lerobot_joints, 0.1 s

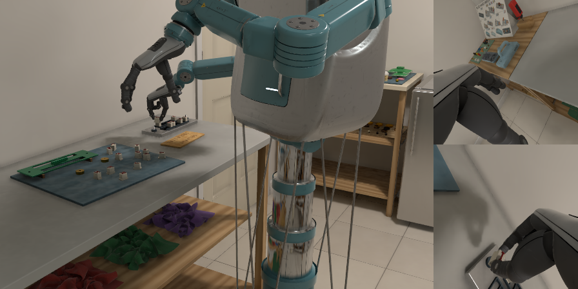R joints -43 19 48 104 21 -42 19, 121 -648 930, -5 -20 -98, 66 -74 12, 7, tips 15 31 124, 16 59 126, 7 45 63. L joints 75 24 -74 111 41 -97 77, 469 56 1169, 0 0 -100, -100 0 0, 96, tips 15 12 123, 21 -106 124, 4 -106 125. Torso joints 479. Base. Camera 915 1009 1406, -51 -80 -31, -84 54 0
{"right_j1.pos": -43.3, "right_j2.pos": 18.9, "right_j3.pos": 48.2, "right_j4.pos": 103.7, "right_j5.pos": 20.6, "right_j6.pos": -42.0, "right_j7.pos": 18.8, "right_grip.pos": 7, "right_thumb_x.pos": 15.0, "right_thumb_y.pos": 30.8, "right_thumb_z.pos": 124.0, "right_index_x.pos": 15.6, "right_index_y.pos": 59.5, "right_index_z.pos": 125.6, "right_middle_x.pos": 6.8, "right_middle_y.pos": 45.3, "right_middle_z.pos": 63.1, "left_j1.pos": 74.6, "left_j2.pos": 24.0, "left_j3.pos": -73.7, "left_j4.pos": 111.3, "left_j5.pos": 41.3, "left_j6.pos": -97.4, "left_j7.pos": 76.7, "left_grip.pos": 100, "left_thumb_x.pos": 15.2, "left_thumb_y.pos": 12.0, "left_thumb_z.pos": 123.1, "left_index_x.pos": 21.2, "left_index_y.pos": -105.7, "left_index_z.pos": 124.2, "left_middle_x.pos": 4.1, "left_middle_y.pos": -106.2, "left_middle_z.pos": 125.3, "t1.pos": 479.0, "forward.pos": 0.0, "left.pos": 0.0, "turn_left.pos": 0.0}

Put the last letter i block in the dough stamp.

{"right_j1.pos": -38.2, "right_j2.pos": 15.6, "right_j3.pos": 52.5, "right_j4.pos": 100.8, "right_j5.pos": 12.7, "right_j6.pos": -46.8, "right_j7.pos": 23.9, "right_grip.pos": 0, "right_thumb_x.pos": 16.2, "right_thumb_y.pos": 44.3, "right_thumb_z.pos": 120.1, "right_index_x.pos": 17.6, "right_index_y.pos": 46.5, "right_index_z.pos": 121.3, "right_middle_x.pos": 6.7, "right_middle_y.pos": 45.3, "right_middle_z.pos": 62.9, "left_j1.pos": 74.6, "left_j2.pos": 24.0, "left_j3.pos": -73.7, "left_j4.pos": 111.3, "left_j5.pos": 41.3, "left_j6.pos": -97.4, "left_j7.pos": 76.7, "left_grip.pos": 100, "left_thumb_x.pos": 15.2, "left_thumb_y.pos": 12.0, "left_thumb_z.pos": 123.1, "left_index_x.pos": 21.2, "left_index_y.pos": -105.7, "left_index_z.pos": 124.2, "left_middle_x.pos": 4.1, "left_middle_y.pos": -106.2, "left_middle_z.pos": 125.3, "t1.pos": 479.0, "forward.pos": 0.0, "left.pos": 0.1, "turn_left.pos": 0.0}
